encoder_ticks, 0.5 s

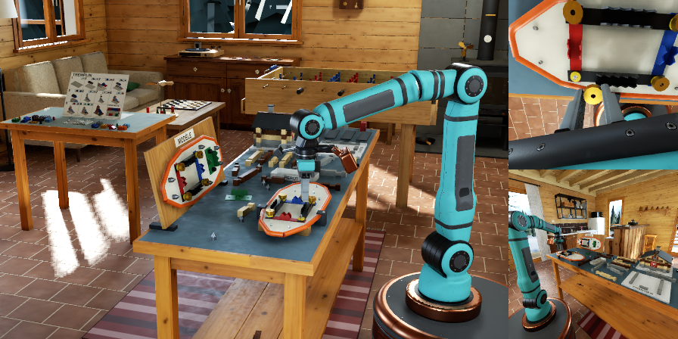R joints -11 -4 109 0 75 -162, 595 107 112, 0 0 -100, -12 -99 0, 25. Base. Camera 965 1904 735, -11 -95 -28, -99 12 0
1919,2000,3292,2045,2899,206,25,0,0,2048

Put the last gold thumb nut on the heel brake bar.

1885,2023,3268,2045,2900,140,0,0,0,2048
